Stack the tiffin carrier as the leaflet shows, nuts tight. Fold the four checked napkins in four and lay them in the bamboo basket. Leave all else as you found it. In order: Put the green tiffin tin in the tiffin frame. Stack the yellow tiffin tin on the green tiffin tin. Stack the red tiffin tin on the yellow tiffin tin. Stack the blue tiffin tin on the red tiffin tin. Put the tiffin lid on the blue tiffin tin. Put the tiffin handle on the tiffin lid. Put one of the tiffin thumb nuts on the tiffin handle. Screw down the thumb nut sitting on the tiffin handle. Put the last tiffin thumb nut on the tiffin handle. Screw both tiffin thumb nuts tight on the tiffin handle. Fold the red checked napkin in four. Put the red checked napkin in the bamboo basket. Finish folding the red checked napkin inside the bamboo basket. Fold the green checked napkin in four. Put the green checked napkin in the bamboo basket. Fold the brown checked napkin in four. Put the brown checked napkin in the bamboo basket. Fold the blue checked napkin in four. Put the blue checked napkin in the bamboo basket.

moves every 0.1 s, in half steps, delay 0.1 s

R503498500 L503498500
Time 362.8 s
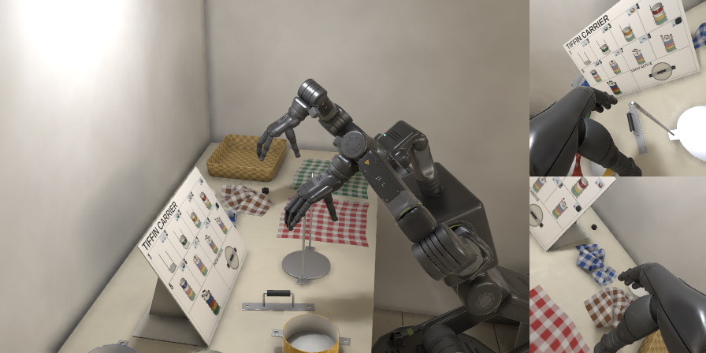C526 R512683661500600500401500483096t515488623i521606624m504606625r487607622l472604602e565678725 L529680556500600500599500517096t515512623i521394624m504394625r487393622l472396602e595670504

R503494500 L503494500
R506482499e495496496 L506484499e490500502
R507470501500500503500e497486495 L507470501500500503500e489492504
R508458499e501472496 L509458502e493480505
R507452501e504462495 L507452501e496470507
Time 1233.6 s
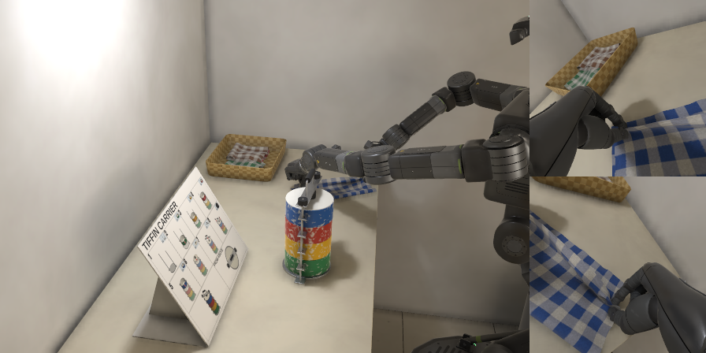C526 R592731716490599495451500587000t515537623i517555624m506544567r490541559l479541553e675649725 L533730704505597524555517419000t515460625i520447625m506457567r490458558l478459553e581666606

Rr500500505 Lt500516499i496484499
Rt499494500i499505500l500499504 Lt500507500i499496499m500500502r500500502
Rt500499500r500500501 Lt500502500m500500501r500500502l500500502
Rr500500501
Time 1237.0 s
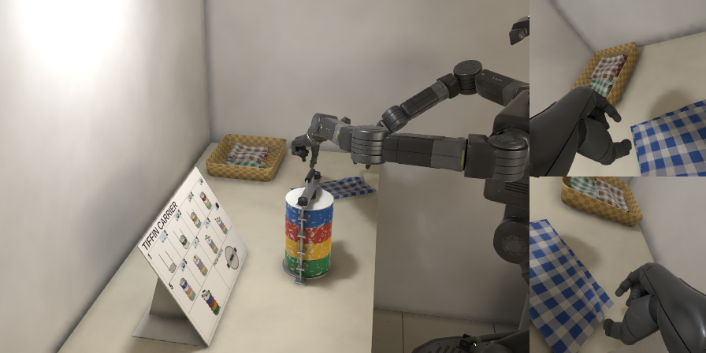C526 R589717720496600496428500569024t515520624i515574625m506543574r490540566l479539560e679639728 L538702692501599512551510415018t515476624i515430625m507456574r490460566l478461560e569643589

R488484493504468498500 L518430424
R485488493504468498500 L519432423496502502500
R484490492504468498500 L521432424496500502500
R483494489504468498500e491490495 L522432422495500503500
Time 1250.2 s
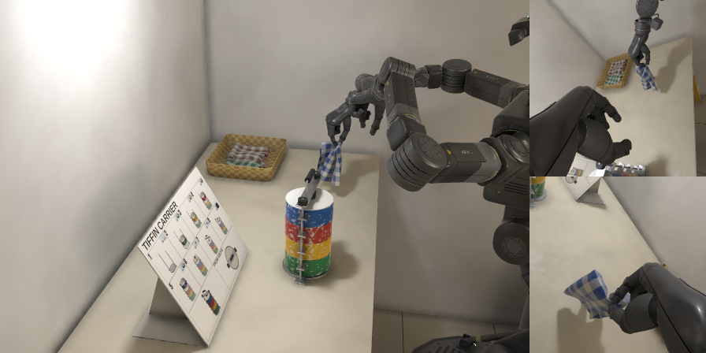C526 R567690707500600501405500468000t517541622i518556624m506545563r490543556l478542551e667635721 L573642618496600508542509410018t515476624i515430625m507456574r490460566l478461560e580623519

R452498479
R532500505
R572498525
R531496510
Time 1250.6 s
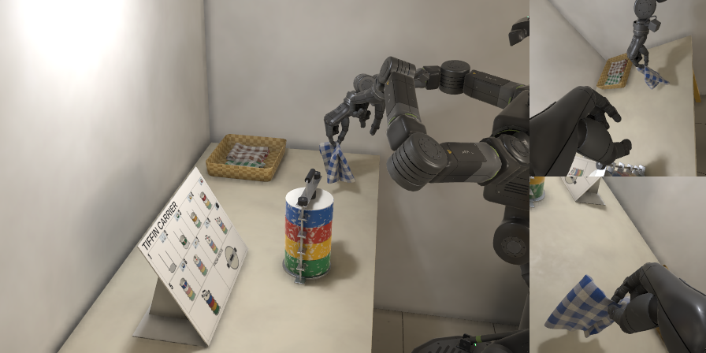C526 R567691707500600501405501468000t517541622i518556624m506545563r490543556l478542551e667636721 L572642618497600508542509410018t515476624i515430625m507456574r490460566l478461560e580623518

R482496490e472498480
R472498487
hold
hold
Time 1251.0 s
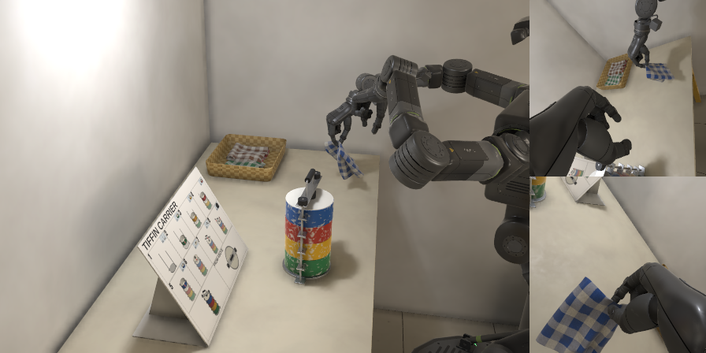C526 R564691705500600500405500468000t517541622i518556624m506545563r490543556l478542551e663636718 L572642618496600508542509410018t515476624i515430625m507456574r490460566l478461560e580623518

hold
hold
hold
R503498500
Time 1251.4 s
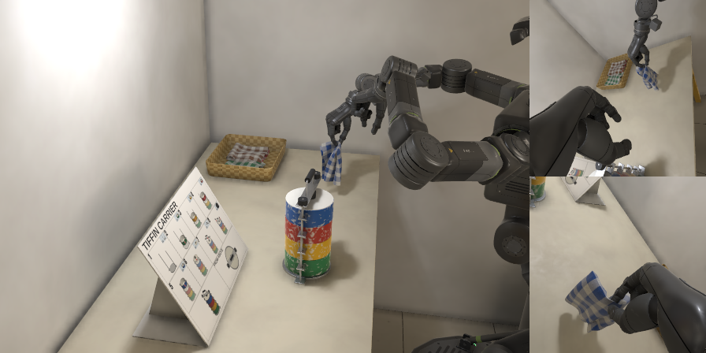C526 R564690705500600500405500468000t517541622i518556624m506545563r490543556l478542551e664635718 L573642618496600508542509410018t515476624i515430625m507456574r490460566l478461560e580623518

hold
hold
hold
hold
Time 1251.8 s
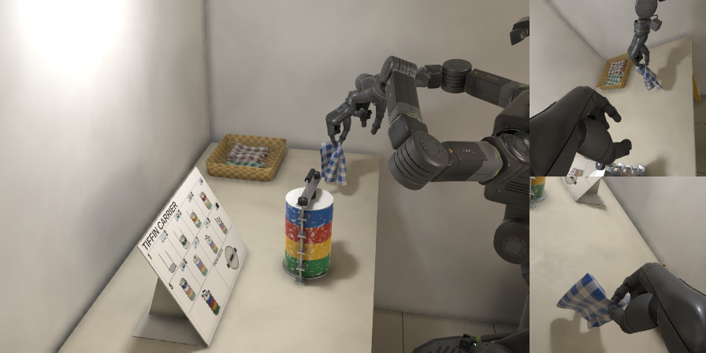C526 R564691705500600500405500468000t517541622i518556624m506545563r490543556l478542551e664635718 L573642618496600508542509410018t515476624i515430625m507456574r490460566l478461560e580623518

hold
hold
hold
hold
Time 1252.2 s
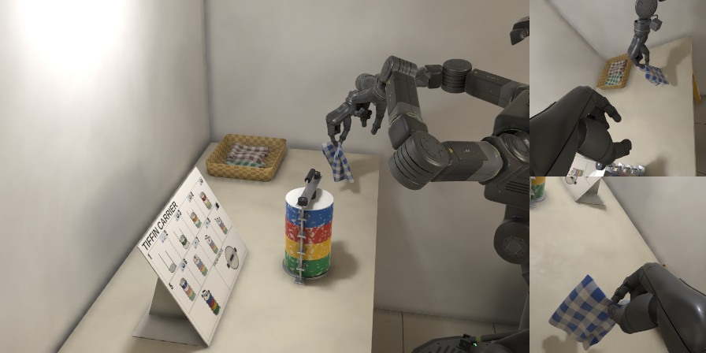C526 R564691705500600500405500468000t517541622i518556624m506545563r490543556l478542551e664635718 L573642618496600508542509410018t515476624i515430625m507456574r490460566l478461560e580623518

hold
hold
hold
hold
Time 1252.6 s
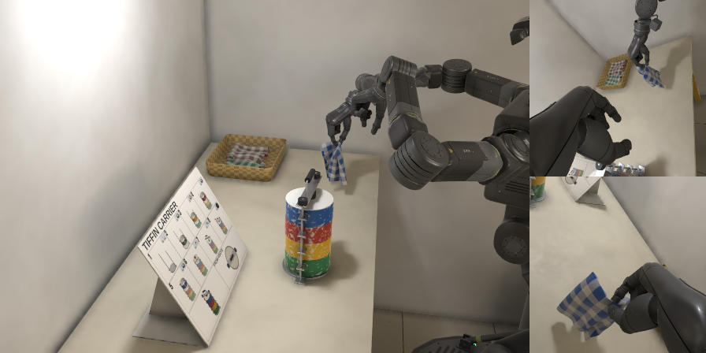C526 R564691705500600500405500468000t517541622i518556624m506545563r490543556l478542551e664635718 L573642618496600508542509410018t515476624i515430625m507456574r490460566l478461560e580623518

hold
hold
hold
hold
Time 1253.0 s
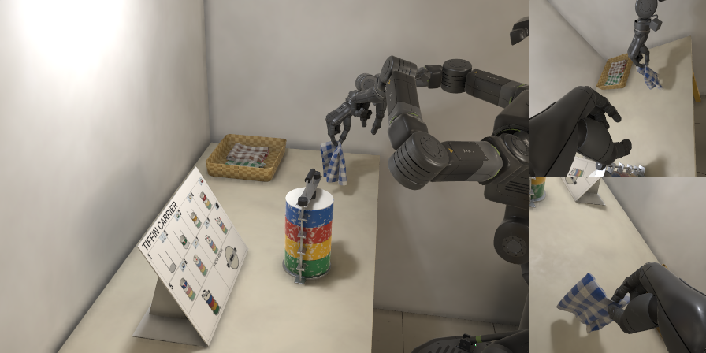C526 R564691705500600500405500468000t517541622i518556624m506545563r490543556l478542551e664635718 L573642618496600508542509410018t515476624i515430625m507456574r490460566l478461560e580623518

hold
hold
hold
hold
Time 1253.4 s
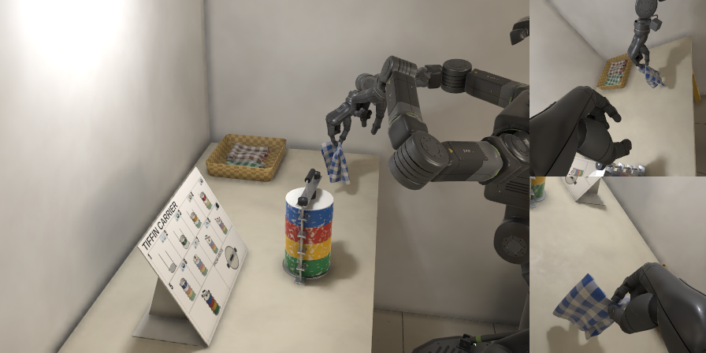C526 R564691705500600500405500468000t517541622i518556624m506545563r490543556l478542551e664635718 L573642618496600508542509410018t515476624i515430625m507456574r490460566l478461560e580623518

hold
hold
hold
hold
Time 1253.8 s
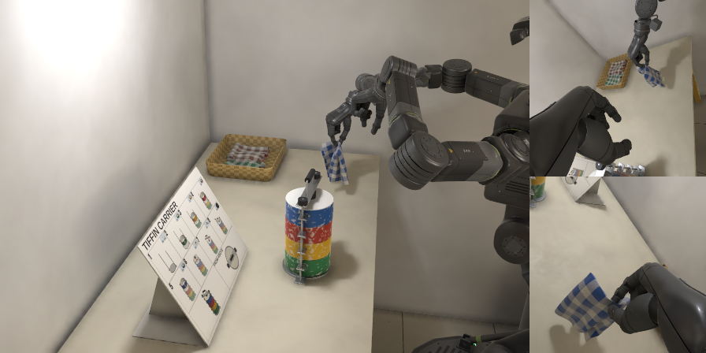C526 R564691705500600500405500468000t517541622i518556624m506545563r490543556l478542551e664635718 L573642618496600508542509410018t515476624i515430625m507456574r490460566l478461560e580623518

hold
hold
hold
hold
